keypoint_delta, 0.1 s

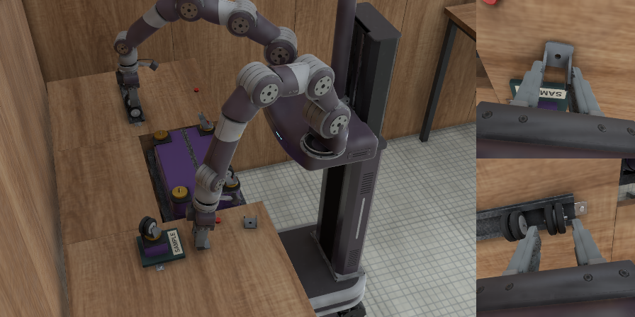R -383 1192 1689, 0 100 0, 29 0 -96, 44. L -123 1235 1082, -19 98 -4, 20 0 -98, 37. Base. Camera 1273, -1 66 75, 100 1 0

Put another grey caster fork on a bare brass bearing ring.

R499503500501500500501500500 L500502500493500537508500464 B500500500
